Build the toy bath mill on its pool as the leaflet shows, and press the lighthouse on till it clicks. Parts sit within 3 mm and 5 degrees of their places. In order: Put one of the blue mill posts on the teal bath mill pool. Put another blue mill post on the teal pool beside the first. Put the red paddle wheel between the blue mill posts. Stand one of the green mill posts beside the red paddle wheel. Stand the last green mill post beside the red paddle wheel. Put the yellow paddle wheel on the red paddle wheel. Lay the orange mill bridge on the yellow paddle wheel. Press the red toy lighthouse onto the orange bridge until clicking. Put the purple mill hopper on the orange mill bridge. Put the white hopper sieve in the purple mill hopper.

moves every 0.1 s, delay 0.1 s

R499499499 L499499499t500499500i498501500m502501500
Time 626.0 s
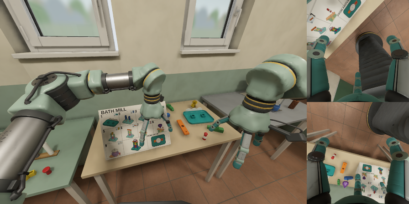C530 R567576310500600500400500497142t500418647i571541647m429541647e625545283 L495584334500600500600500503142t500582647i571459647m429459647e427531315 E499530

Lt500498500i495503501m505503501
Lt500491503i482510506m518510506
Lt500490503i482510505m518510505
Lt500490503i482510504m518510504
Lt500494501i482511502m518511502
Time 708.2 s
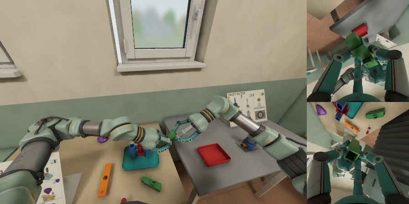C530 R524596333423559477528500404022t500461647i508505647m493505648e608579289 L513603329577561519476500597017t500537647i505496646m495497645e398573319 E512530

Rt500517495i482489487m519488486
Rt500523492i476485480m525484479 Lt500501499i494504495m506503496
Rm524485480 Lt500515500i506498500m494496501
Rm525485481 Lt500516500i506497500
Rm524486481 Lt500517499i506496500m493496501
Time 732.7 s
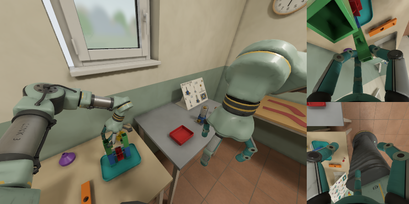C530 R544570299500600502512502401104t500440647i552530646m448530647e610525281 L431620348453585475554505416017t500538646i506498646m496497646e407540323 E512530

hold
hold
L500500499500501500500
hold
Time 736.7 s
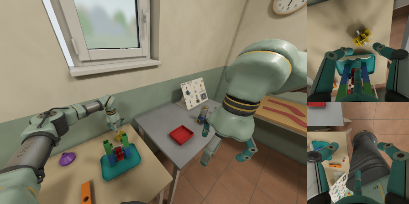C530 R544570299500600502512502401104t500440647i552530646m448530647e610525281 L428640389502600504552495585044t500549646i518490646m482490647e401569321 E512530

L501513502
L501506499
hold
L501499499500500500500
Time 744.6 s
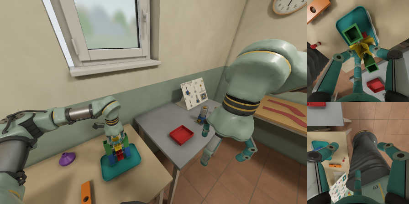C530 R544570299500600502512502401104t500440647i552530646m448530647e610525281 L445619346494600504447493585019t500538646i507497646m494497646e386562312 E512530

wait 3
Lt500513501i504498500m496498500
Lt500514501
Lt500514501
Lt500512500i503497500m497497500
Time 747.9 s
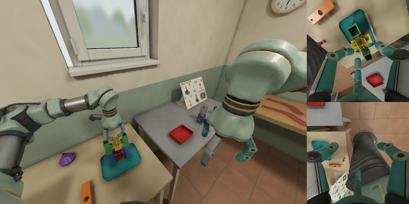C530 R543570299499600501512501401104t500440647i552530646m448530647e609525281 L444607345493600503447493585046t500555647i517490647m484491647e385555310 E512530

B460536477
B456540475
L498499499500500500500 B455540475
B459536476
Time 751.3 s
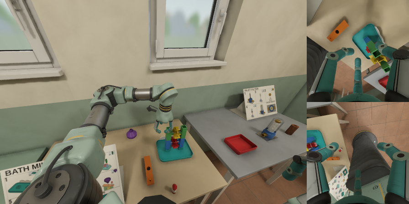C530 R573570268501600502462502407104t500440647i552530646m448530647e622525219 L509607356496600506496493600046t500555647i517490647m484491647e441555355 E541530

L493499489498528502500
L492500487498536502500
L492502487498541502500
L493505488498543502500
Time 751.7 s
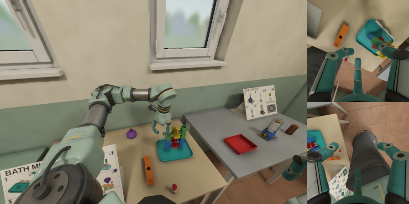C530 R573570268501600502462502407104t500440647i552530646m448530647e622525219 L507607353496600506528495596046t500555647i517490647m484491647e439554354 E541530

L494509489498543502500
L495511491498543502500
L495513492498544502500
L495514493498544502500
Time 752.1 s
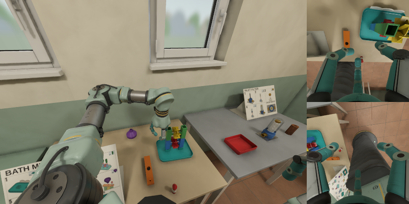C530 R573570268501600502462502407104t500440647i552530646m448530647e622525219 L505610349497600505574499567046t500555647i517490647m484491647e437553354 E541530

L495514492498544501500
L495514492498543501500
L496514492498543501500
L496514493499544502500
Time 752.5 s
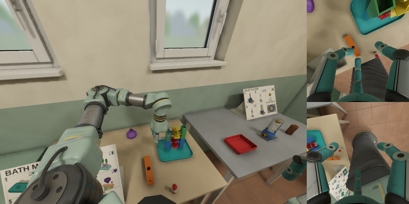C530 R573570268501600502462502407104t500440647i552530646m448530647e622525219 L503616347498600504599502517046t500555647i517490647m484491647e434554353 E541530

L496514493499544501500
L496514493499544501500
L495515492498543501500
L495514492498543501500
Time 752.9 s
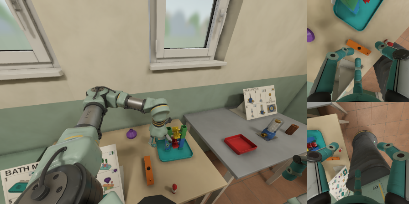C530 R573570268501600502462502407104t500440647i552530646m448530647e622525219 L501622345498600504593503462046t500555647i517490647m484491647e433555353 E541530

L495514492498544501500
L496514493499544501500
L496514493499544501500
L496514492499543501500
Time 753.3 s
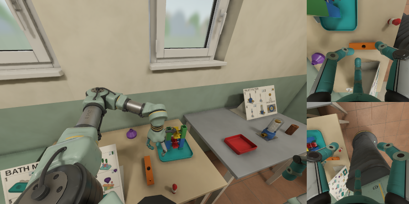C530 R573570268501600502462502407104t500440647i552530646m448530647e622525219 L500627342498600502558503419046t500555647i517490647m484491647e432556353 E541530

L496514492499544501500e501499501
L496514492499544500500e501497501
L496514493499544500500e502499500
L495514492499543500500e504500500
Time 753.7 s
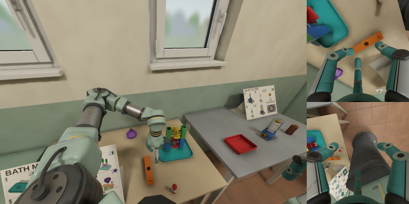C530 R573570268501600502462502407104t500440647i552530646m448530647e622526220 L498634340499600502506502400046t500555647i517490647m484491647e433556353 E541530

L495516492499543501500e504504501
L496513492499543500500e503501501
L496513493499544500500
L495514493499544500500
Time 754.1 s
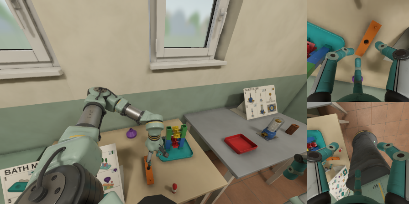C530 R573569268501600502462502407104t500440647i552530646m448530647e622525219 L497639337499600501447500415046t500555647i517490647m484491647e433556353 E541530

L495515493500544500500
L496516493500541500500
L497517493500538500500
L497518494499531500500
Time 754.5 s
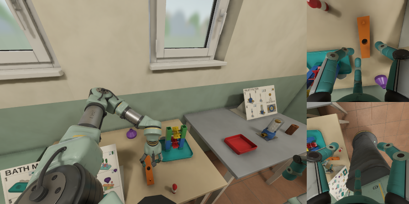C530 R573570268501600502462502407104t500440647i552530646m448530647e622525220 L495646335500600500411500455046t500555647i517490647m484491647e435557353 E541530

L498519495499522500500
L498517497500512500500
L499513498500506500500
hold
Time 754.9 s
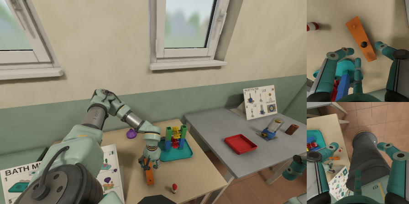C530 R573570268501600502462502407104t500440647i552530646m448530647e622525219 L494653334500600500402500480046t500555647i517490647m484491647e437559354 E541530

L500502499
hold
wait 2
L500501499
L500504499
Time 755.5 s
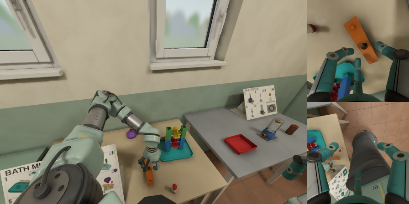C530 R573570268501600502462502407104t500440647i552530646m448530647e622525219 L494654334499600499402499481046t500555647i517490647m484491647e437560354 E541530

L499508499501499499500
L499511500
L499514500
L500515500
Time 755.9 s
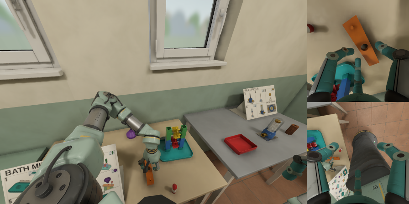C530 R573570268501600502462502407104t500440647i552530646m448530647e622525219 L494657334500600500402500480046t500555647i517490647m484491647e437562354 E541530

L500514499
L500511499
L500508499
L500505499
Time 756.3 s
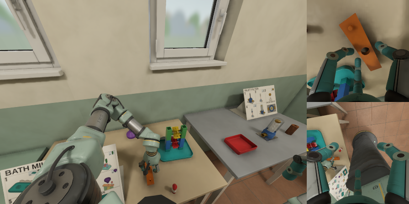C530 R573570268501600502462502407104t500440647i552530646m448530647e622525219 L494663334500600500402500480046t500555647i517490647m484491647e439565354 E541530

hold
hold
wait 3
Lt500495500i495503500m504502500
hold
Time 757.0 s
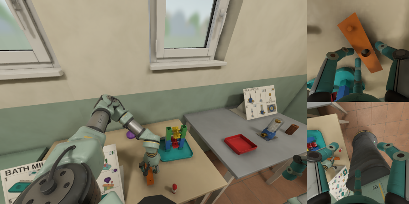C530 R573570268501600502462502407104t500440647i552530646m448530647e622525219 L494664335500600500402500480046t500555647i517490647m484491647e439566354 E541530

Lt500495500i495503500m505502500
Lt500495500i495503499m505503500
Lt500495500i495503500m505503500
Lt500495500i495503500m505503500
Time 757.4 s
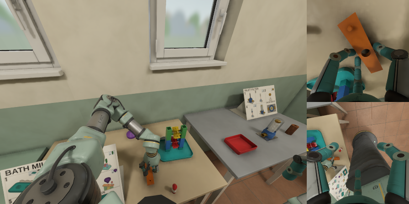C530 R573570268501600502462502407104t500440647i552530646m448530647e622525219 L494664335500600500402500480035t500549647i511493647m488493647e439566354 E541530

Lt500495500i495503500m505503500
L500498499t500501500i495503499m501501499
L500495499t500494499i493505495m507505495
L500489499t500487498i487509490m513508490
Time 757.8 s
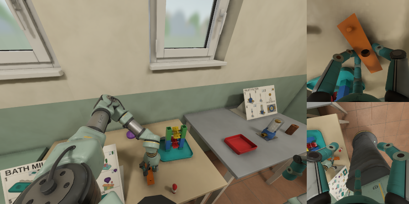C530 R573570268501600502462502407104t500440647i552530646m448530647e622525219 L494664335500600500402500480027t500546647i507495648m492495648e439566354 E541530

L500481499t500481496i482511486m519511487
L501472500500498500500m517510488
L504463503500493500500m517510488
L508456508500487500500
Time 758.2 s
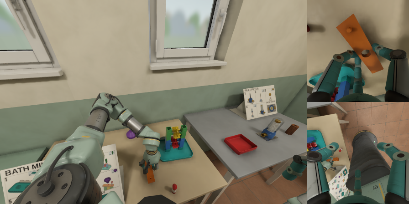C530 R573570268501600502462502407104t500440647i552530646m448530647e622525219 L494659335500600500402500480023t500545647i505496646m494497645e438563354 E541530

L513450513500480500500
L517446517500474501500
L520443520500470501500
L521442521500469500500
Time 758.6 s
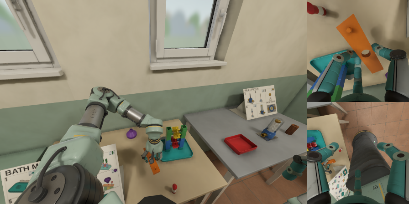C530 R573570268501600502462502407104t500440647i552530646m448530647e622525219 L500639340500600500411500454023t500545646i505496646m494497645e436552353 E541530

L521442521500468500500
L521443521500467500500
L521444522500467500500e517473499
L523446524500468500500e520474499
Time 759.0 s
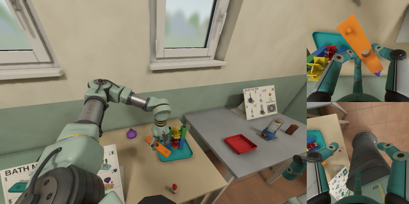C530 R573570268501600502462502407104t500440647i552530646m448530647e622525219 L507618349500600500438500422023t500545646i505496646m494497645e439542353 E541530

L526454527501468500500e526476499
L530465531501468500500
L535478537501467500500
L539489541500468500500
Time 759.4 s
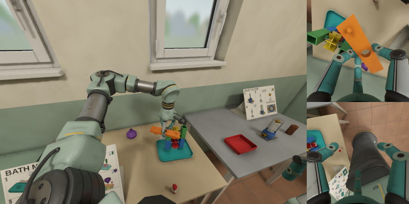C530 R573570268501600502462502407104t500440647i552530646m448530647e622525220 L517603360500600500474500403023t500545646i505496646m494497645e449535353 E541530

L537498539500471500500
L532504533500476500500
L522508523501483500500
L513511514501490500500
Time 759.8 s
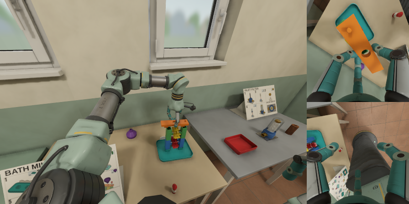C530 R573570267501600502462502407104t500440647i552530646m448530647e622525219 L529602372500600499507499400023t500545646i505496646m494497645e461536353 E541530

L505510506501495500500
L501507502
L500504500
hold
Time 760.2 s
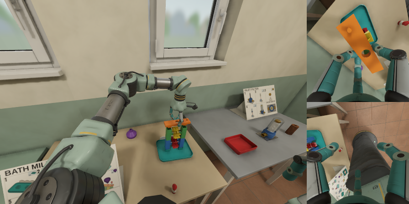C530 R572570267501600502462502407104t500440647i552530646m448530647e622525219 L532606376499600499517500401023t500545646i505496646m494497645e466539354 E541530

hold
hold
hold
L499500498500501500500
L499501498
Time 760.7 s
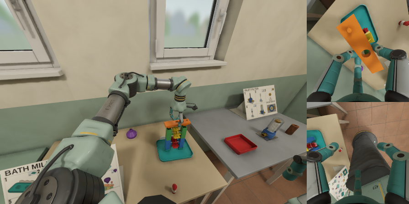C530 R572570267501600502462502407104t500440647i552530646m448530647e622525219 L533607376499600500516500401023t500545646i505496646m494497645e466539354 E541530

L499503498498502500500
L500505499498502500500
L500507499498502500500
L501507499498502500500
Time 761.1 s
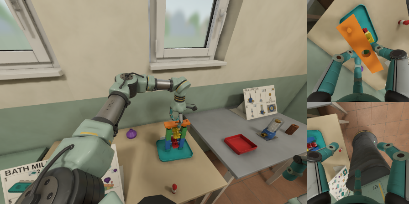C530 R572570267501600502462502407104t500440647i552530646m448530647e622525219 L533608376499600498514498401023t500545646i505496646m494497645e466540354 E541530

L500507498
L500508498
L499508498
L499508499
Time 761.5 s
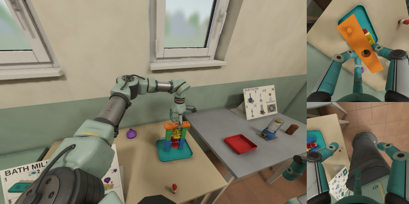C530 R572570267501600502462502407104t500440647i552530646m448530647e622525219 L533612376499600496513496401023t500545646i505496646m494497645e467543354 E541530

L499506499
L500504498
hold
hold
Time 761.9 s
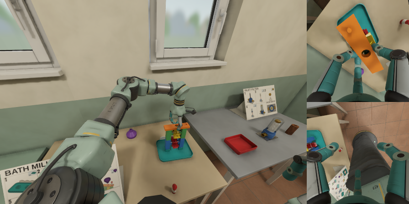C530 R572570267501600502462502407104t500440647i552530646m448530647e622525219 L533614376499600496513496401023t500545646i505496646m494497645e467544355 E541530

L499500499
hold
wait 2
Lt500508500i501501499m500500499
Lt500515500i504498500m496498500
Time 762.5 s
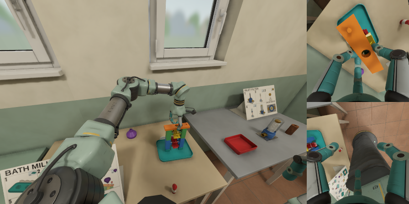C530 R573570267501600502462502407104t500440647i552530646m448530647e622525219 L533614376499600496513496401023t500546646i505496646m494497645e467544355 E541530

Lt500515500i504498500
Lt500515499i504497500m496497500
Lt500502500i504498500m496497500
Lt500497500i504498500m496497500
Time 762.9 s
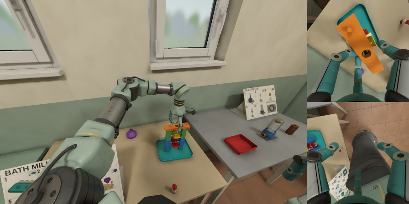C530 R572570267501600502462502407104t500440647i552530646m448530647e622525219 L533615376499600496513496401042t500563646i510494645m490494645e467544355 E541530

Lt500493500i504498499m495497500
Li504498500m494497501
Lt500498500i505497500m494496501
Li506497501m493496501
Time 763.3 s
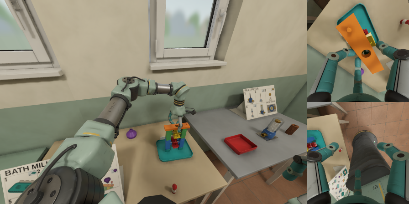C530 R572570267501600502462502407104t500440647i552530646m448530647e622525219 L533615376499600496513496401044t500557646i514492645m485491645e467544355 E541530

Li506496501m493496501
Li507496501
Li505497501
L500498498t500494500i502499500m500500501
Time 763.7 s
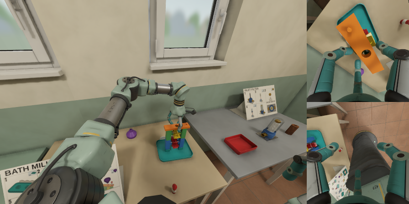C530 R572570267501600502462502407104t500440647i552530646m448530647e622525219 L533615376499600496513496401055t500556646i521487646m477487646e467544355 E541530

L500494498t500487500
L500489498t500487500m501501500
L499481498t500488500
L499475496t500488500
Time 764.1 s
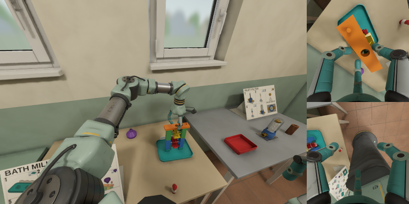C530 R572570267501600502462502407104t500440647i552530646m448530647e622525219 L533612376499600496513496401047t500545646i522487646m478487647e467543354 E541530

L498472488t500488500i500500501
L497475479t500488500
L494484465501501500500t500492500m501500500
L492494455501502500500t500497499i494504498m506503498
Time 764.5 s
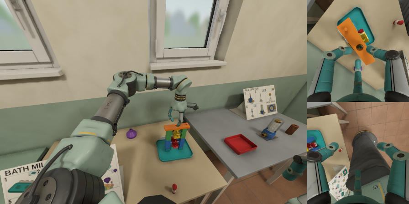C530 R572570267501600502462502407104t500440647i552530646m448530647e622525219 L532603370499600497512497401037t500529646i522487647m478488646e464537353 E541530

L492506447501502500500t500498500i500500499m500499500
L492516445t500497499i496502498m503502499
L492526445500502500500t500491498i491505496m509505496
L492531446500502500500t500501500i501500500m499500500
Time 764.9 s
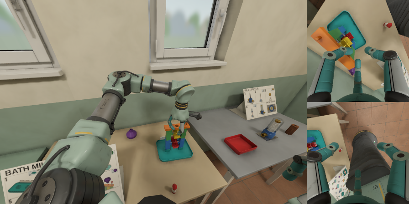C530 R573570267501600502462502407104t500440647i552530646m448530647e622525219 L530607353499600498510498401031t500527646i519489645m481489646e460538354 E541530

L492534447500502499500t500496499i496503498m505503498
L492535447501502499500t500502502i507496503m493496503
L492535447
L492535447500502500500
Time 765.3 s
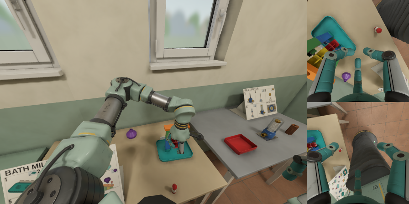C530 R573570268501600502462502407104t500440647i552530646m448530647e622525219 L527621331500600500507500400029t500525646i519489646m481489646e462546355 E541530

L492535448500502500500
L492536451500502500500
L494537459
L495538468500501500500
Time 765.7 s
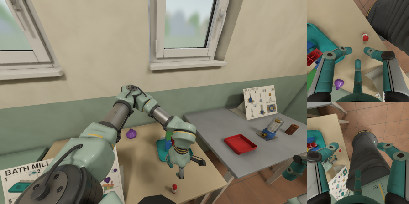C530 R573570268501600502462502407104t500440647i552530646m448530647e622525220 L524635314500600500505500400033t500525647i521488647m479488647e471556356 E541530

L497536480
L497532489
L498524495
L499516498
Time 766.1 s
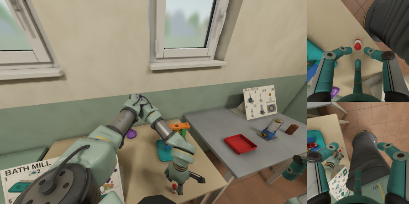C530 R573570268501600502462502407104t500440647i552530646m448530647e622525220 L523648308499600500504500400034t500525647i521488647m479488647e476566355 E541530

L500508499
hold
hold
hold
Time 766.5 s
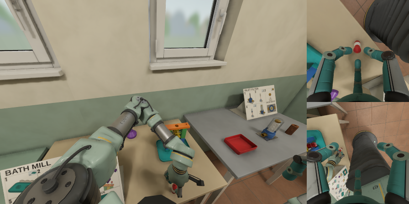C530 R573570268501600502462502407104t500440647i552530646m448530647e622525220 L523650308500600500504500400034t500525647i521488647m479488647e476568354 E541530

hold
L499501500
L499504501
L499508501
L499511501
L499514500
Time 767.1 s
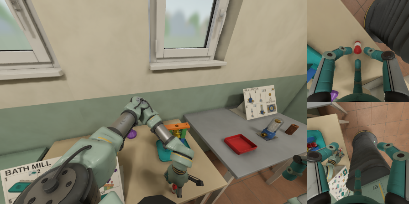C530 R573570268501600502462502407104t500440647i552530646m448530647e622525220 L523652309500600500505500400034t500525647i521488647m479488647e476569354 E541530

L499516500500501499500
L500514499
L500511499
L499508499
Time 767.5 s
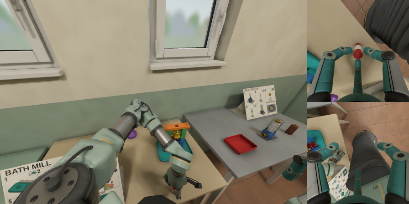C530 R573570268501600502462502407104t500440647i552530646m448530647e622525220 L523658309500600500504500400034t500525647i521488647m479488647e476573354 E541530

L499505500
hold
hold
hold
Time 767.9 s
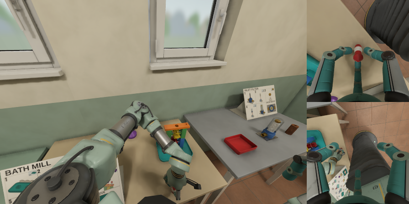C530 R573570268501600502462502407104t500440647i552530646m448530647e622525220 L523660309500600500504500400034t500525647i521488647m479488647e476574354 E541530

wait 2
Lt500494500i496502500m505503500
hold
L500499499t500494500i495503500
Lt500494500i495503500m505503500
Lt500494500i496503500m505503500
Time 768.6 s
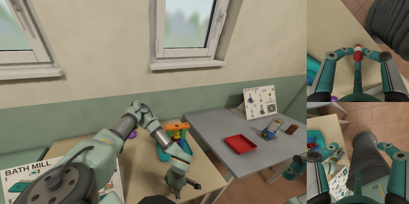C530 R573570268501600502462502407104t500440647i552530646m448530647e622525220 L523660309500600500504500400022t500518647i517490647m484491647e476574354 E541530

Lt500494500i495503500m505503500
L499499499t500499500i495503500m501501500
Lt500494497i494503497m507504496
Lt500484491i482511488m520512487
